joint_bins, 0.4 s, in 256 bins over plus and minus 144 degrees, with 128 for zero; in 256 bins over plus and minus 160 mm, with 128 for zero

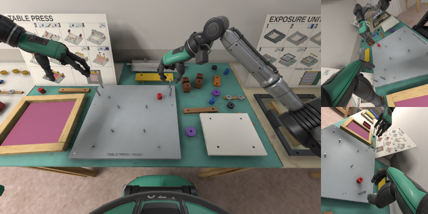R joints 64 34 -47 101 76 -78 -21, 510 -40 114, 3 1 -100, 30 95 2, 34, tips 15 22 124, 23 71 125, 7 72 126, -10 40 66, -21 39 60. L joints 48 62 -17 94 100 -95 -53, 480 328 158, 0 0 -100, -26 97 0, 96, tips 15 12 123, 24 -105 124, 6 -106 125, -10 -40 66, -21 -39 60. Torso joints 221. Base. Head 0 46. Camera 143 0 440, 57 0 -82, 0 -100 0

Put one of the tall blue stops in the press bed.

126 134 130 132 116 130 147 92 128 128 128 128 128 128 128 128 128 128 128 128 128 128 128 128 128 128 128 128 128 128 255 128 128 128 128 128 128 128 128 128 128 128 128 128 128 128 128 128 128 128 128 128
